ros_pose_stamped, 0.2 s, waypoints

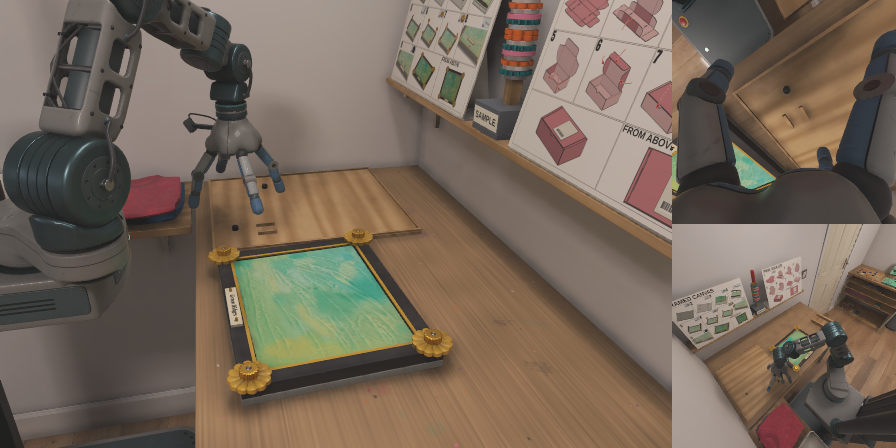R 385 187 97, 0 0 -100, 97 24 0, 160, tips 0 -91 157, 124 0 139, 0 91 158, -123 0 139. Base. Camera 341 -844 520, 21 87 -44, 97 -23 1
pose: {position: {x: 0.3852, y: 0.1871, z: 0.0974}, orientation: {x: 0.618, y: 0.786, z: 0.000, w: 0.001}}
gripper: {position: 0.1604}
thumb: {thumb_x: 0.0000, thumb_y: -0.0912, thumb_z: 0.1574}
index: {index_x: 0.1236, index_y: 0.0000, index_z: 0.1385}
middle: {middle_x: 0.0000, middle_y: 0.0912, middle_z: 0.1578}
ring: {ring_x: -0.1227, ring_y: 0.0000, ring_z: 0.1394}
base: {forward: 0.0000, left: 0.0000, turn_left: 0.000}

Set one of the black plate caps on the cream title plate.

pose: {position: {x: 0.3836, y: 0.1896, z: 0.0963}, orientation: {x: 0.544, y: 0.839, z: -0.002, w: 0.010}}
gripper: {position: 0.1411}
thumb: {thumb_x: 0.0000, thumb_y: -0.0792, thumb_z: 0.1574}
index: {index_x: 0.1244, index_y: 0.0000, index_z: 0.1383}
middle: {middle_x: 0.0000, middle_y: 0.0806, middle_z: 0.1577}
ring: {ring_x: -0.1238, ring_y: 0.0000, ring_z: 0.1383}
